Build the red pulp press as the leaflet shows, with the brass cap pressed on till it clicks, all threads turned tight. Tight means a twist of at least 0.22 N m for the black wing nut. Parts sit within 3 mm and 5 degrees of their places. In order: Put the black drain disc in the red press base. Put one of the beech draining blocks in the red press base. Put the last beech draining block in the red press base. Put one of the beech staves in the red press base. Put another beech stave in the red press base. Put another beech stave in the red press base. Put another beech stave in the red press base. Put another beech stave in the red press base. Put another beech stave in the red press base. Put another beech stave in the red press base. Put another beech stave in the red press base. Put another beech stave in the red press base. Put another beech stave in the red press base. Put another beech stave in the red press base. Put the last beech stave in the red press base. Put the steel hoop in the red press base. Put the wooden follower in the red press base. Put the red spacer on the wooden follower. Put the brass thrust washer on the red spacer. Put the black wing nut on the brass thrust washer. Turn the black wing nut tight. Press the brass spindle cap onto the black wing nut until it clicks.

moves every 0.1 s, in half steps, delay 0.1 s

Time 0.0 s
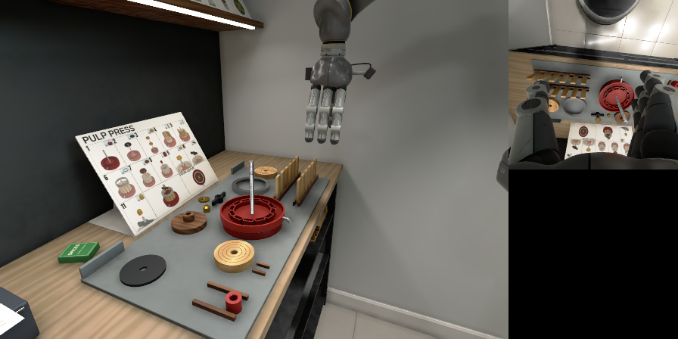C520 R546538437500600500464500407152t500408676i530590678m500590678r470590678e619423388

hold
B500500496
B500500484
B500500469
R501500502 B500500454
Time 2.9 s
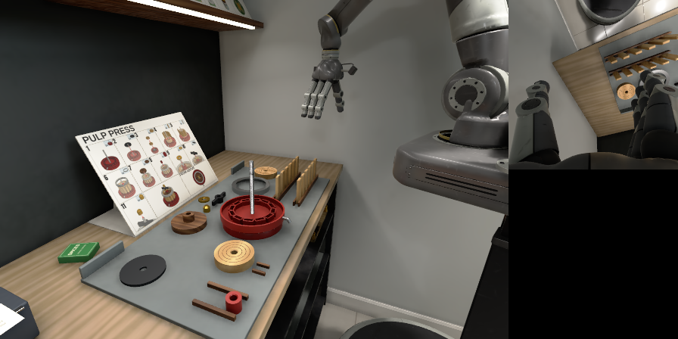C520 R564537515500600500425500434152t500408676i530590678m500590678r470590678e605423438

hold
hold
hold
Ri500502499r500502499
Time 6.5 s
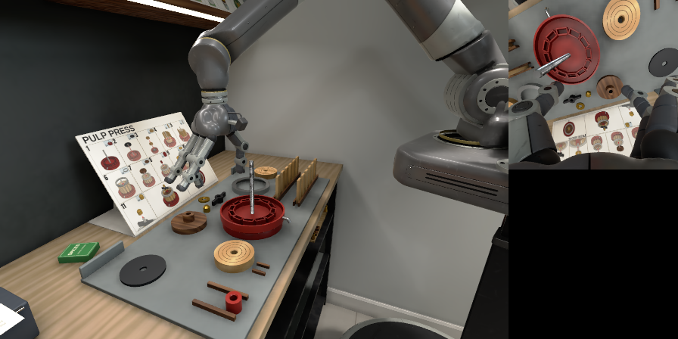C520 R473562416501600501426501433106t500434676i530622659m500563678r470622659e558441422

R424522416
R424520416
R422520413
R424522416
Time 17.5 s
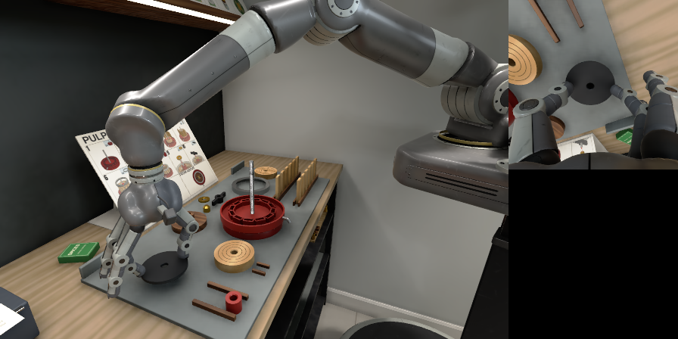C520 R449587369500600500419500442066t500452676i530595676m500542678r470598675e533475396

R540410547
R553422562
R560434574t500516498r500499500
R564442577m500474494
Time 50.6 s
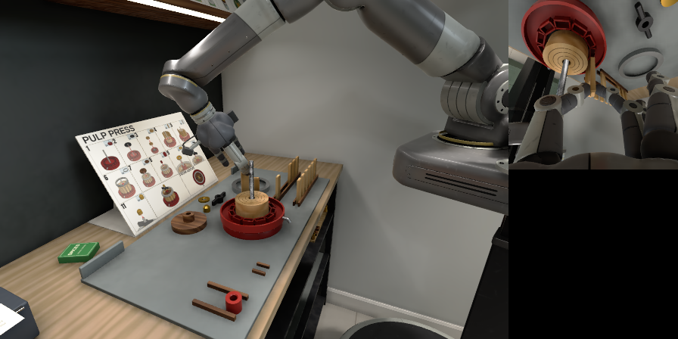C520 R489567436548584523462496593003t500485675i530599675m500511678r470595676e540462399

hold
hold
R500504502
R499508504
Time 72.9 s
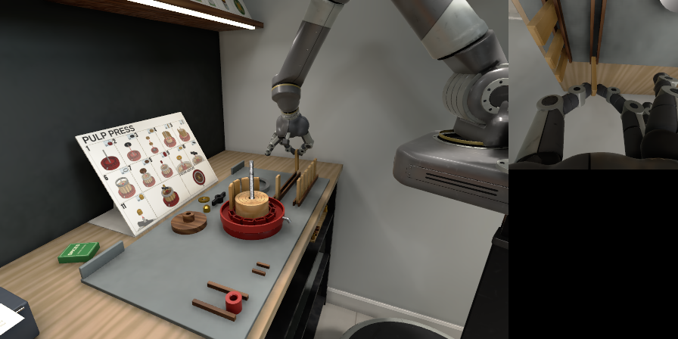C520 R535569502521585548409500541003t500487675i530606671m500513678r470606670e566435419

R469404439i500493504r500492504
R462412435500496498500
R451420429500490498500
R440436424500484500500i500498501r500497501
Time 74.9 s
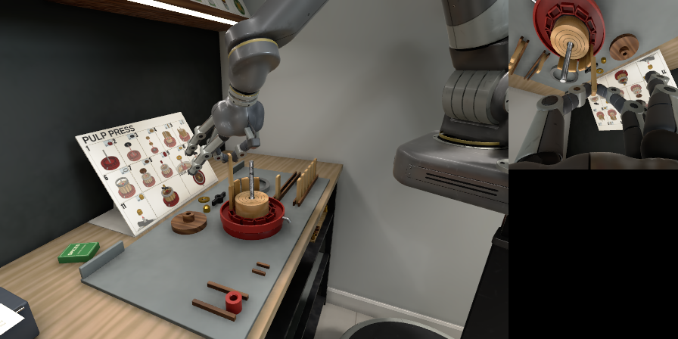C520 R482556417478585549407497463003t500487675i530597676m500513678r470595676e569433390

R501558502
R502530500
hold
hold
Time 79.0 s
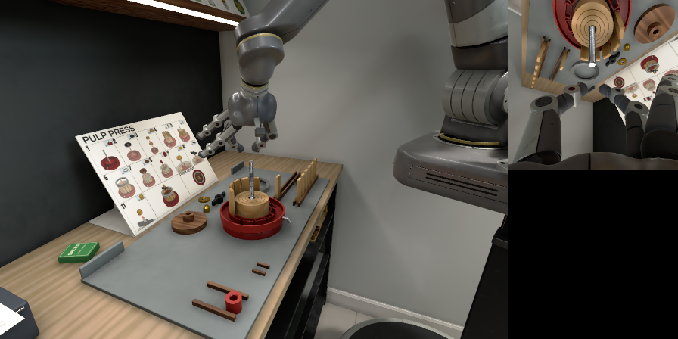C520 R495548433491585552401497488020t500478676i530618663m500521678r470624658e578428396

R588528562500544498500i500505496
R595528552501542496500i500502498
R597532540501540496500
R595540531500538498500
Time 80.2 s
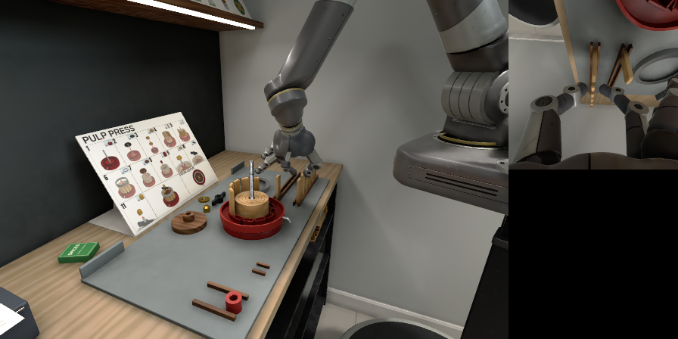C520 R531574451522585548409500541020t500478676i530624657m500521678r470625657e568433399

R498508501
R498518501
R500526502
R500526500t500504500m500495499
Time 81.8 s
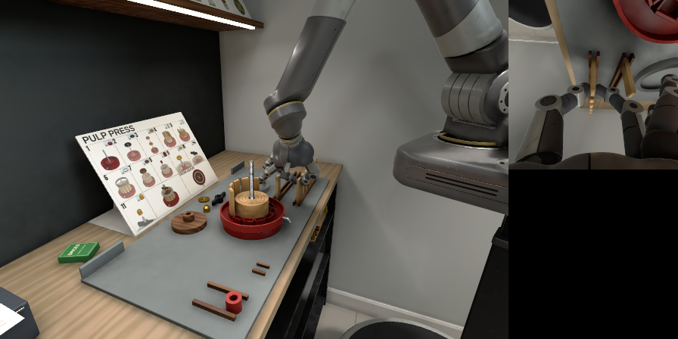C520 R531581451522585548409500541003t500485675i530616664m500511677r470617664e562438398

R498450493i500492505r500492505
R490426475i500492505r500492505
R480408454i500492505r500492505
R473400442i500492505r500492505
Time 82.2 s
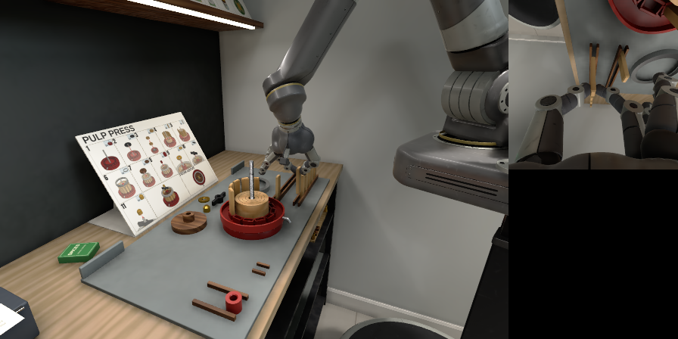C520 R528566446521585548409500541003t500485675i530606671m500511677r470606671e574430398

R472402438i500493504r500492504
R472408429500490498500
R472420419502476499500
R477448406502454500500i500498501r500496502
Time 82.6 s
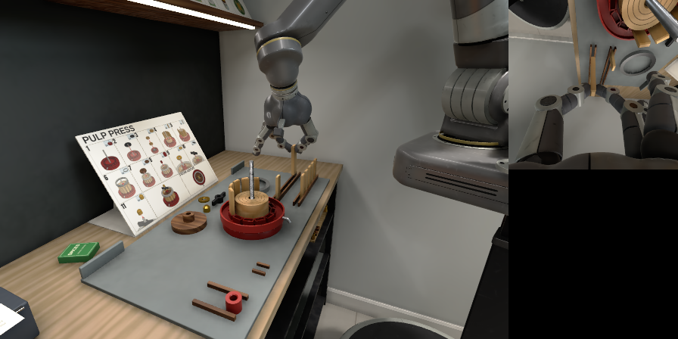C520 R522546431517585550406499533003t500485675i530599675m500511677r470598675e587424397

R478478396502434500500
R471498407501424502500
R456506428500422502500
R432510459498420501500
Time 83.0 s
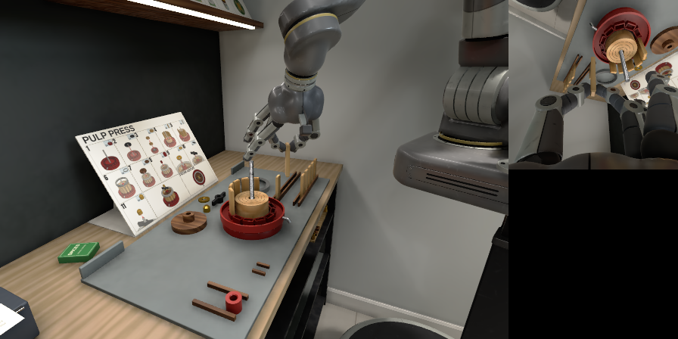C520 R516543412491585553401498486003t500485675i530598675m500511677r470595676e594421396

R410512489498422501500
R397524508498426501500e477506501
R399542517497434503500
R424572515497452503500
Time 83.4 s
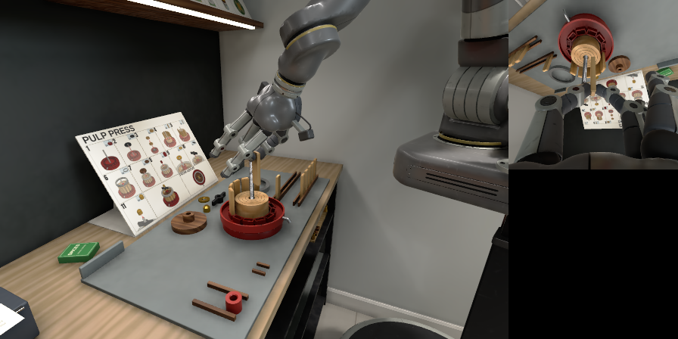C520 R496548410464585539424498435003t500485675i530598675m500512677r470595676e593422397

R456592512497472503500
R480582507500486502500
R495560503
R501530502
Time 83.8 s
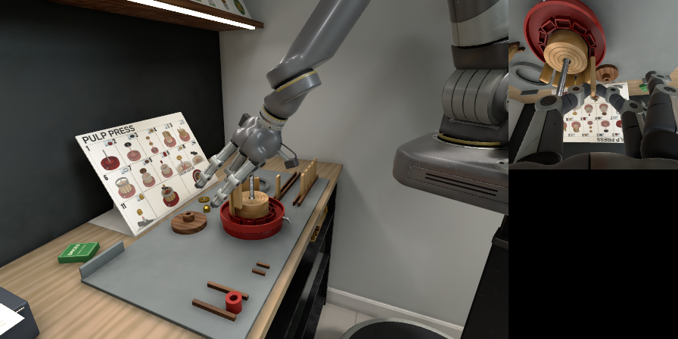C520 R487565411457585531438497421003t500485675i530598675m500512677r470595677e579428392

R501510502
hold
R501500502
hold
hold
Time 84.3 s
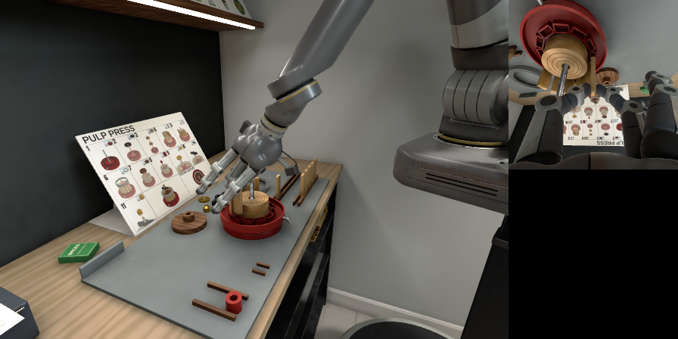C520 R487567411457585531438497421003t500485675i530598675m500511677r470595677e576430389

R500506502
R498514501
R498518501
R500518500
R500520498
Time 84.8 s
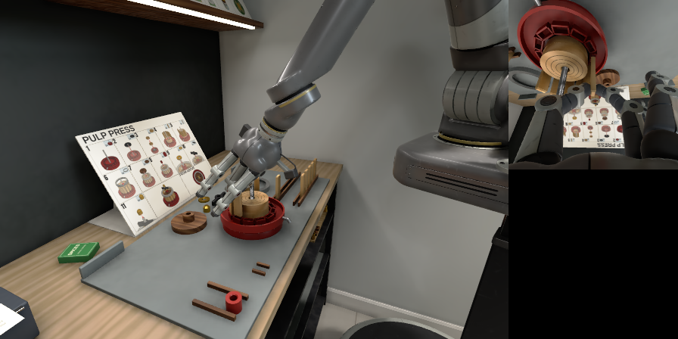C520 R487570412457585531438497422003t500485675i530598675m500511677r470595677e574432387

R500520500
R500512500
hold
hold
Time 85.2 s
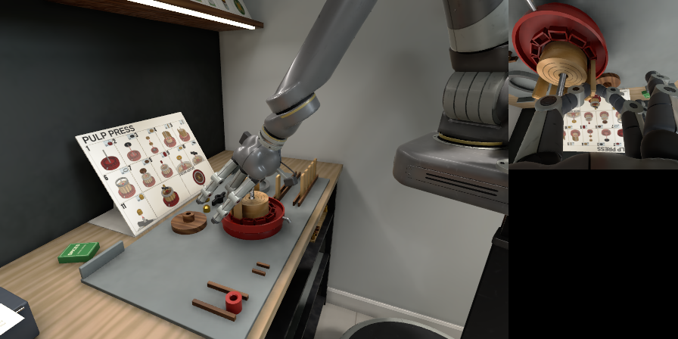C520 R487574411457585531438497422003t500485675i530598675m500512677r470595677e572433385

hold
R500498502t500510496m500485493
R500494500t500503499m500495498
R500494500t500499500m500501500
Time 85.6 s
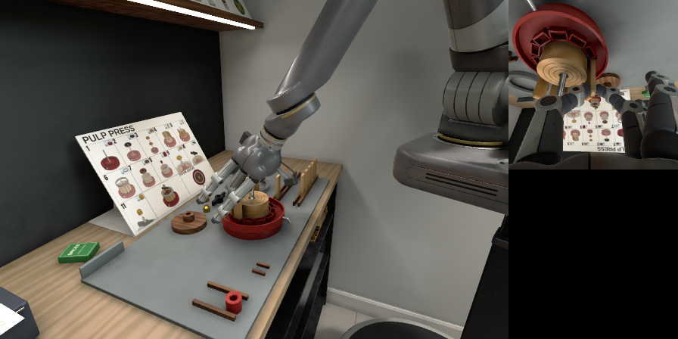C520 R487573412457585531438497422004t500485675i530598675m500512678r470595677e572433385

R502492500t500498500m500502500
R505478497t500497500m500503500
R512458493t500496500m500503500
R529432480498500500500t500494500i500513492m500506500r500515492
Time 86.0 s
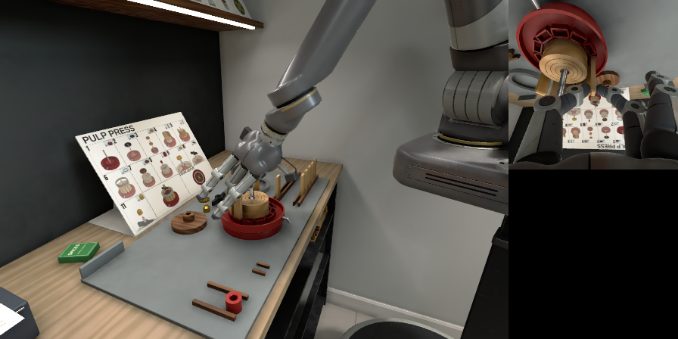C520 R488568411456585531438497422010t500482675i530598675m500515678r470595677e576430389

R547416474497504497500t500496500i500516490r500520488
R551432492492514490500t500497500i500516490r500521487
R548458514484524482500i500516489r500516489
R543474525479530476500i500512491r500512491
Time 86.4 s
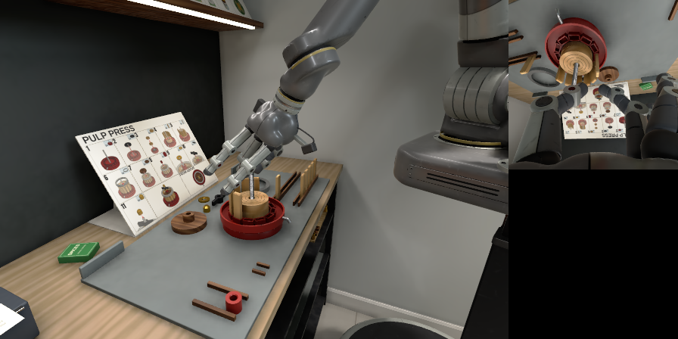C520 R499554409465589529431496428019t500478675i530615665m500520678r470617664e591422399

R544490537474538473500i500509493
R545506552466546471500r500503497
R540518565459550474500r500502498
R535524576453552474500i500501499
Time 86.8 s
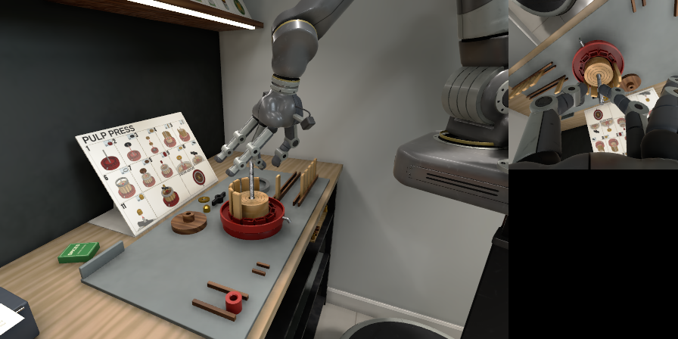C520 R508554417487598516413497450019t500478675i530623658m500520678r470623659e592421405

R534524582449554480500r500504496e455518551
R525522586448554485500i500502498e453522557
R518522589449552490500
R513522594450552496500
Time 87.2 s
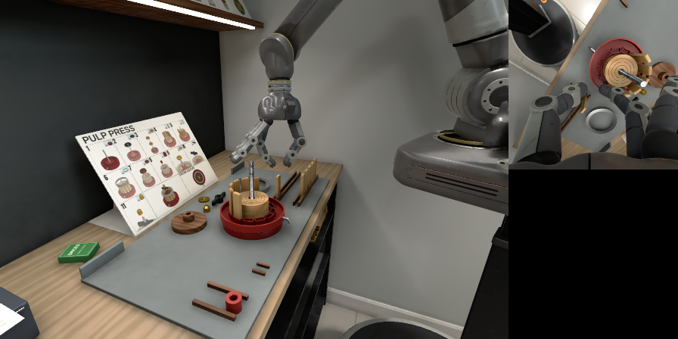C520 R514558434500598481401498489019t500478675i530623659m500520678r470622659e584425416

R507524598451552500500
R507534598451552507500i500503497
R508548595452552511500
R508556570465540510500
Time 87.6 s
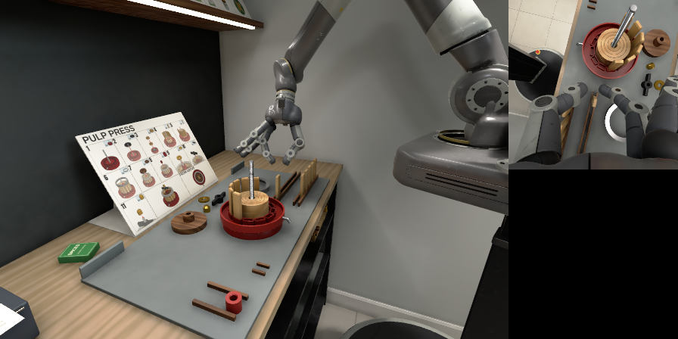C520 R516565454484584448404499528019t500478675i530623659m500520678r470622659e575434437

R506556536482520506500
R500538508495506503500
R500516498
hold
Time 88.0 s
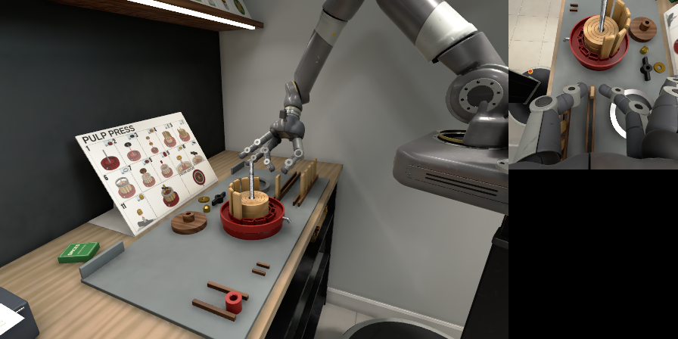C520 R516574461473576441409500541019t500478675i530622659m500520678r470622659e571444453

hold
R500508500
R498518500
R500526500
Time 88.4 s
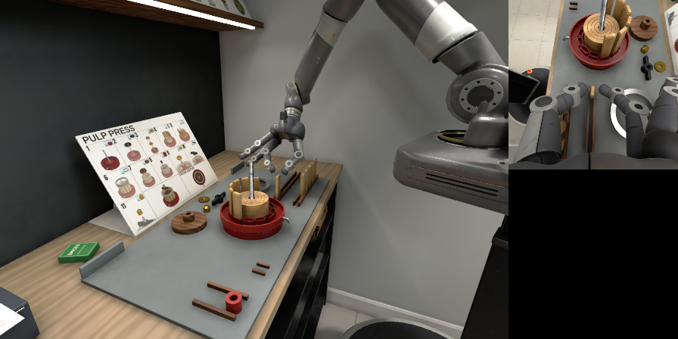C520 R516576461473576441409500541019t500478675i530622659m500520678r470622659e570445453

R500528500t500503500i500502498m500496500r500503498
R500524500t500504500
R500518500m500495500
Rt500504500m500495500e491504496
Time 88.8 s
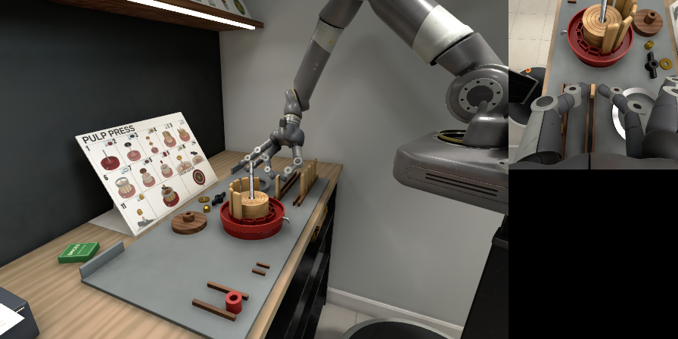C520 R516581461473576441409500541014t500480675i530622660m500517678r470624658e569447455

R500502500t500504500m500495500
Rt500504500m500495500
Rt500504500m500495500
Rt500502499m500496498r500499501
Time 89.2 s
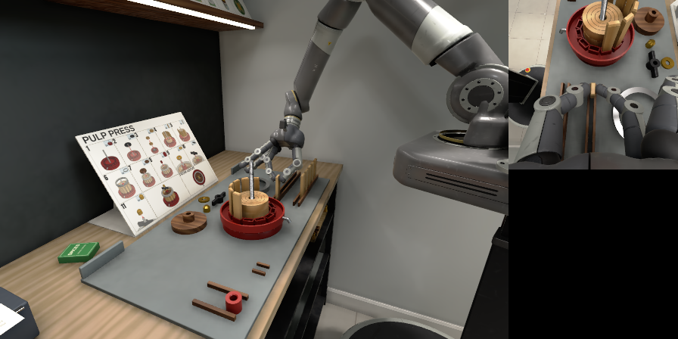C520 R516581461473576441409500541006t500483676i530621660m500513678r470625657e567448455

Rt500507497i500499500m500488494r500494505
Rt500512495i500496503m500480490r500493506
Rt500513494i500493506m500480490r500492506
Ri500494504m500479490r500492506
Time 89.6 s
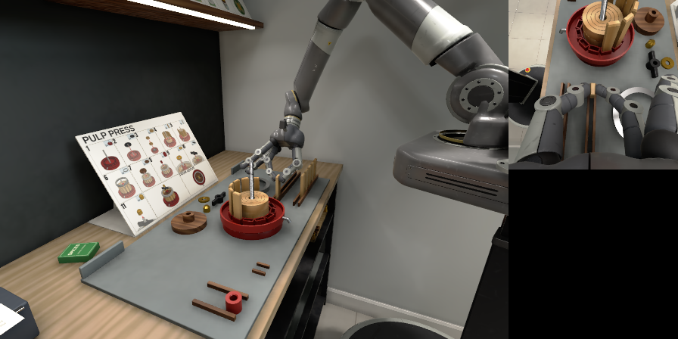C520 R516581461473576441409500541003t500485675i530614666m500511677r470618662e567448455

R500494500i500496503r500492506
R500484500i500496503r500492505
R502468500i500494504r500492505
R501452496500498500500i500497502r500492505
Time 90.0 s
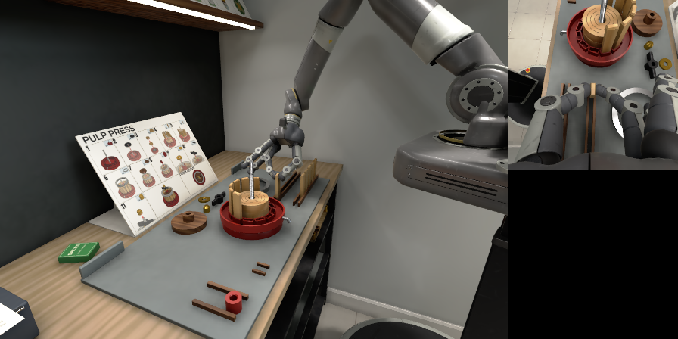C520 R516579461473576441409500541003t500485675i530611669m500511677r470610668e568447454

R498428483500486500500r500492505
R495412468500472500500i500499500r500492505
R491420444500452500500r500492504
R487436425500434500500i500497501r500494503
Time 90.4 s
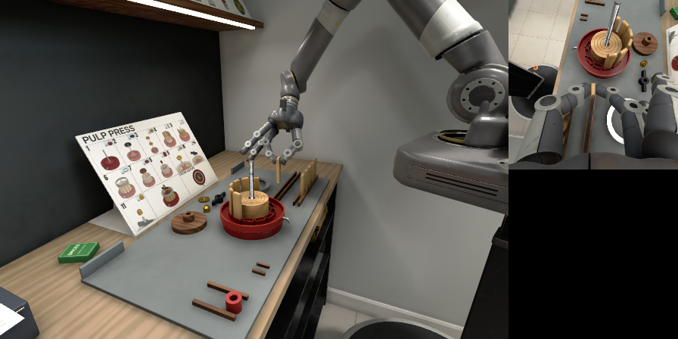C520 R515561454485577438402499522003t500485675i530606671m500511677r470600674e574438446

R481454417500424500500i500495503r500496502
R479464417498422500500i500494503r500497501
R473468417498424500500i500494503e453520472
R465470422498424500500e446524467
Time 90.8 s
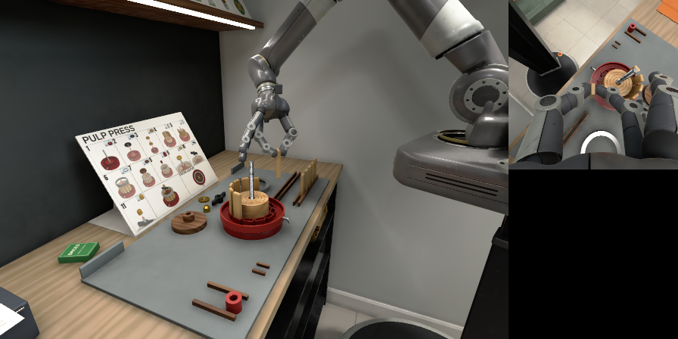C520 R512553438517577438404499472003t500485675i530601674m500511677r470595676e569439441

R457470424498424500500i500496502
R450470426498424500500
R443474431498426501500
R440484432498426501500
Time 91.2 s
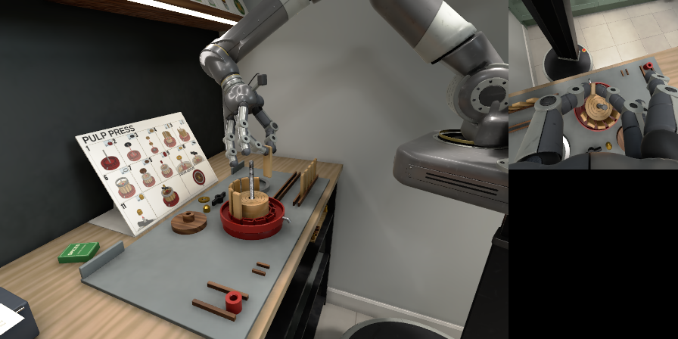C520 R503546422548577457435498424003t500485675i530597676m500511677r470594676e557445434

R443516437498432500500
R450552445498442500500
R471584468500464500500
R490596489500486500500
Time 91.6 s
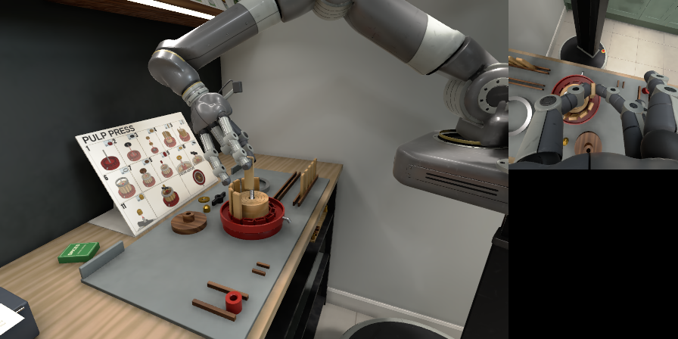C520 R491552410562576483477496403003t500485675i530596676m500511677r470594676e542460425

R500580500
R501554502
R500528500
hold
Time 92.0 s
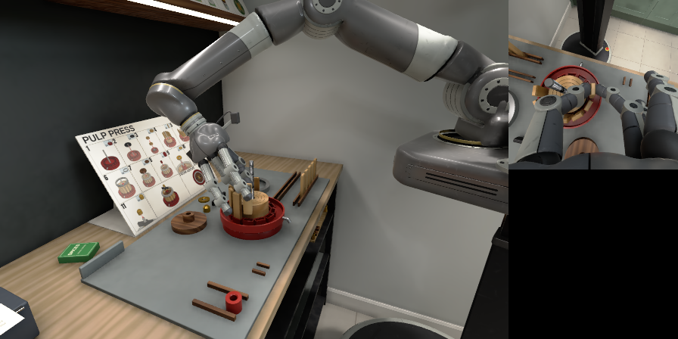C520 R491567409563576484480497402003t500485675i530596676m500511677r470594676e536470424

hold
hold
R502504500
R502510500
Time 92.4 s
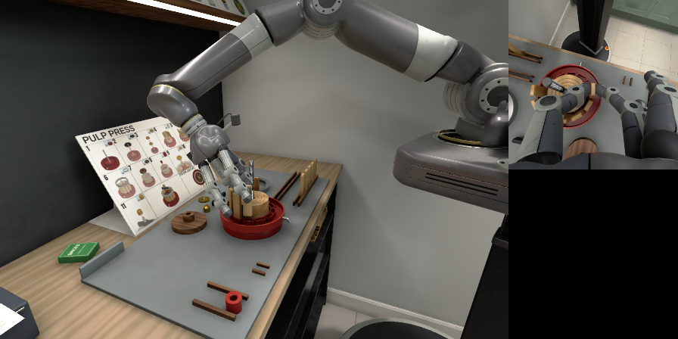C520 R491568409563576484480496402003t500485675i530596676m500511677r470594676e536470424

R502516500
R500518500
R500520500
R500520500
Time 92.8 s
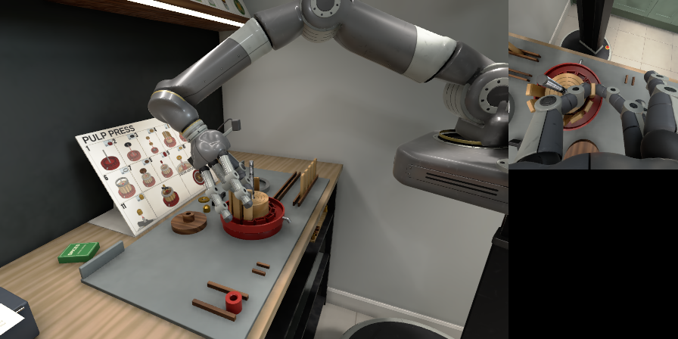C520 R491571410563576484480496402003t500485675i530596676m500511677r470594676e535472424

R502512500
hold
hold
R500500500
